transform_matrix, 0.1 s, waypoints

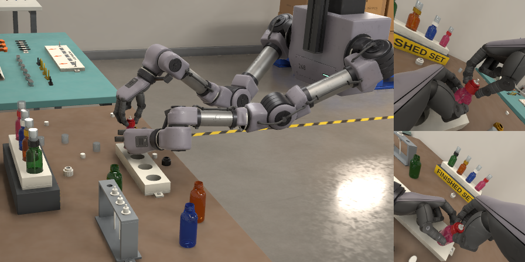R 678 -172 121, 0 1 -100, 100 -2 0, 19, tips 12 29 123, 22 63 125, 5 63 125, -11 40 61, -27 38 55. L 679 -165 78, -26 -90 -34, -96 28 0, 31, tips 15 -24 124, 23 -71 125, 5 -71 125, -12 -43 56, -28 -40 51. Base. Camera 1513 1493 787, -51 -79 -35, -85 53 5
right matrix: 0.023 1.000 0.004 0.678 1.000 -0.023 0.014 -0.172 0.014 0.003 -1.000 0.121; gripper: 0.019; thumb: 0.012 0.029 0.123; index: 0.022 0.063 0.125; middle: 0.005 0.063 0.125; ring: -0.011 0.040 0.061; little: -0.027 0.038 0.055
left matrix: -0.089 -0.961 -0.261 0.679 -0.328 0.276 -0.903 -0.165 0.940 0.005 -0.340 0.078; gripper: 0.031; thumb: 0.015 -0.024 0.124; index: 0.023 -0.071 0.125; middle: 0.005 -0.071 0.125; ring: -0.012 -0.043 0.056; little: -0.028 -0.040 0.051
base: 0.000 0.000 0.000

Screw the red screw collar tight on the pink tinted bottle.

right matrix: 0.288 0.958 -0.001 0.679 0.958 -0.288 0.004 -0.171 0.004 -0.002 -1.000 0.120; gripper: 0.005; thumb: 0.022 0.077 0.095; index: 0.020 0.037 0.113; middle: 0.005 0.036 0.110; ring: -0.011 0.040 0.059; little: -0.027 0.038 0.054
left matrix: -0.098 -0.963 -0.250 0.679 -0.325 0.269 -0.907 -0.164 0.941 -0.008 -0.339 0.078; gripper: 0.017; thumb: 0.022 -0.074 0.097; index: 0.021 -0.042 0.114; middle: 0.005 -0.043 0.112
